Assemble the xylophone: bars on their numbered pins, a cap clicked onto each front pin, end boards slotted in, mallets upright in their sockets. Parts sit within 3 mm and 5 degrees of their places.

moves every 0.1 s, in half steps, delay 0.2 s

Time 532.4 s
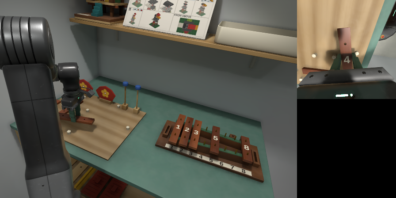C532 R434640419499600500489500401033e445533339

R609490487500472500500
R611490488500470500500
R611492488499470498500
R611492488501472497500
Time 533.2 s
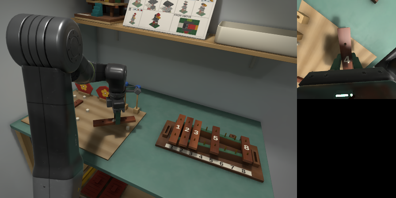C532 R482636414500600500533500406033e458532337

R610492486499472498500
R611492488499472498500
R611492488499470498500
R609492489501470497500
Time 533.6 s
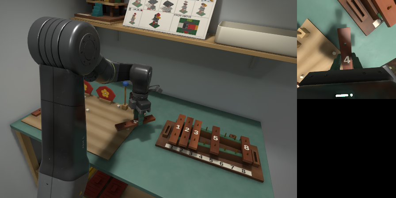C532 R506634411499600500553500415033e466534341

R609492489502472499500
R611490488500472500500
R610492486499470498500
R609492487499470498500
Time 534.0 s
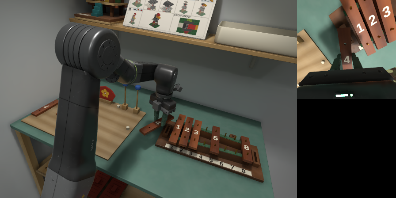C532 R530632409499600500571501429033e477537346

R609492487500472500500
R609492487500472500500
R609494487502474499500
R602498488501476497500
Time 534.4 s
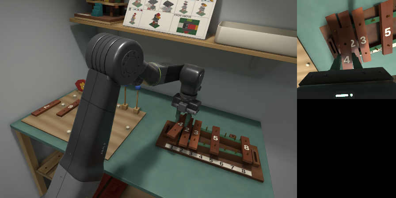C532 R555629406499600500585501447033e490544351

R587510488499482498500
R566522491500488500500
R539528493
R514526496
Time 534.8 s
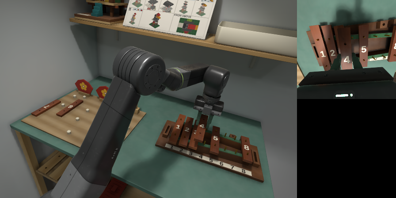C532 R575630404500600500592500461033e503552355

R504516498
hold
hold
hold
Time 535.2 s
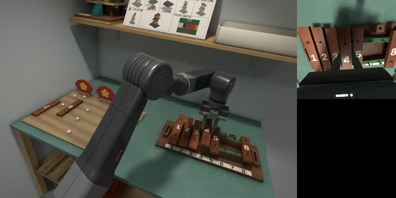C532 R579635404500600500593500462033e505553355

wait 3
R501504497
R501508497
R501510497
R502510499
R502510499
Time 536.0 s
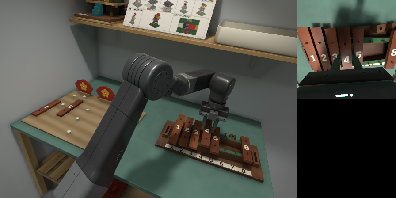C532 R579636404500600500593500462033e505553355

R501510497
R501510497
R501510497
R501510497
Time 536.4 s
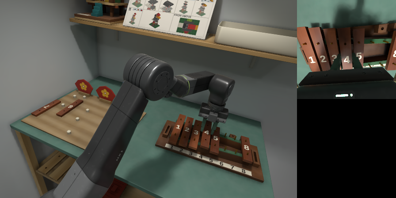C532 R579638404500600500593500462033e505554356

R501510497
R502508499
hold
hold
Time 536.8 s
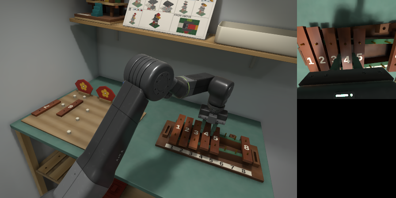C532 R579640404500600500593500462033e505554356

hold
R501502497500500500510
R501502497500500500509
hold
R499500498
hold
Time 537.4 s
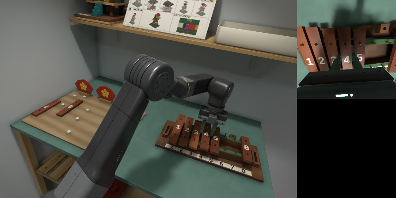C532 R579640404500600500593500462041e506554356

hold
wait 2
R499488498500500500504
R494474501500498500500
R473468508500490500500
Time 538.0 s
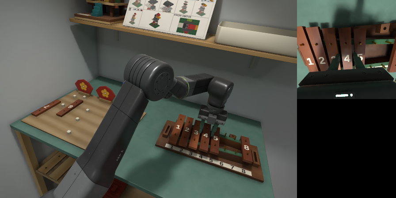C532 R578640404500600500593500462042e505554356

R448472516500480500500
R422484523500468500500
R410496529502458499500
R402504532502450499500
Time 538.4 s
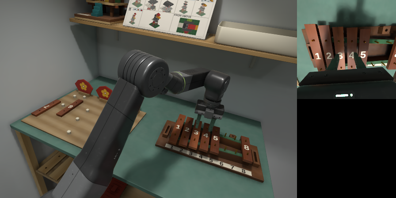C532 R570633407500600500596500473046e497549355

R400508531500446500500
R400510531499446503500
R400510531501446502500
R400510531500444500500
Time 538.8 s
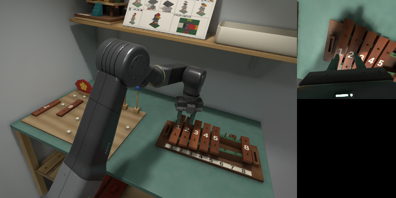C532 R548634414501600500599499511046e485543354

R402510530500444500500
R402510530501446502500
R400510531501446502500
R400510531500446500500
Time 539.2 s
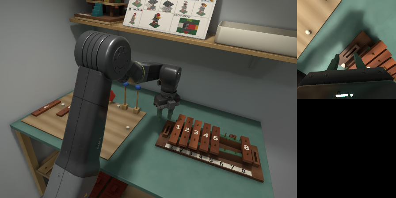C532 R525636422501600500586500552046e474540353

R400510531500446500500
R402510530501444502500
R402510530501444502500
R401508533501446502500
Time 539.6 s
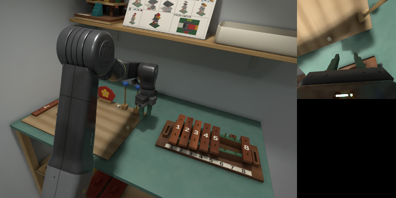C532 R503638429501600500557500582046e465539354

R401508533501446502500
R402510532501446502500
R400510531500446500500
R400510531500444500500
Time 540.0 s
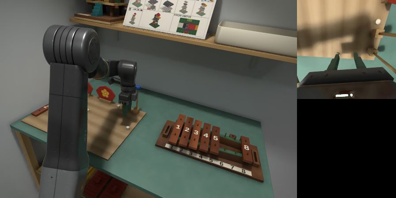C532 R480640436500600500517500598046e457539357

R402510530501444502500
R402508532501446502500
R400510531501446502500
R400510531501446502500
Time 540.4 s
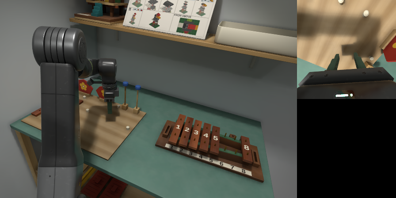C532 R458642444500600500475500597046e448542361

R402510530500446500500
R402508532500444500500
R401510533501446502500
R403510530501450502500
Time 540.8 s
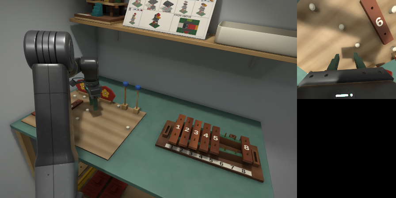C532 R435644451501600499437501578046e439547367

R407508528501454502500
R421508526501464502500
R439510520501474502500
R459514512503484501500
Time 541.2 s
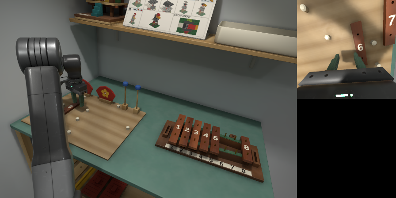C532 R414646458500600500413500549046e429553373

R478516504
R492512502500498500500
hold
hold
